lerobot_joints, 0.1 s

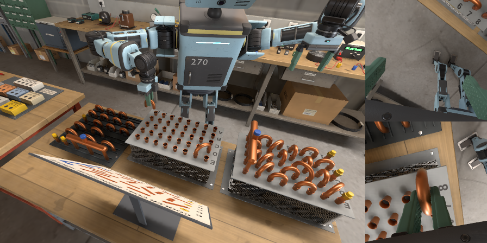R joints 106 74 -90 133 -92 89 -9, 342 -314 208, 0 0 -100, -93 37 0, 14. L joints 142 60 -95 104 114 -110 48, 409 331 440, 0 0 -100, 0 -100 0, 110. Torso joints 473. Base. Camera 1027 -199 705, -74 6 -67, 4 100 5
{"right_j1.pos": 106.1, "right_j2.pos": 73.8, "right_j3.pos": -90.5, "right_j4.pos": 133.2, "right_j5.pos": -91.6, "right_j6.pos": 88.9, "right_j7.pos": -8.8, "right_grip.pos": 13, "left_j1.pos": 142.2, "left_j2.pos": 59.8, "left_j3.pos": -95.0, "left_j4.pos": 104.4, "left_j5.pos": 113.9, "left_j6.pos": -109.8, "left_j7.pos": 48.0, "left_grip.pos": 100, "t1.pos": 473.3, "forward.pos": 0.0, "left.pos": 0.0, "turn_left.pos": 0.0}

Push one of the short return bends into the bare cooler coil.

{"right_j1.pos": 107.1, "right_j2.pos": 63.4, "right_j3.pos": -90.3, "right_j4.pos": 128.7, "right_j5.pos": -90.5, "right_j6.pos": 89.5, "right_j7.pos": -3.0, "right_grip.pos": 0, "left_j1.pos": 141.8, "left_j2.pos": 59.8, "left_j3.pos": -95.2, "left_j4.pos": 104.4, "left_j5.pos": 113.7, "left_j6.pos": -109.5, "left_j7.pos": 48.0, "left_grip.pos": 100, "t1.pos": 474.8, "forward.pos": -0.1, "left.pos": -0.1, "turn_left.pos": 0.0}
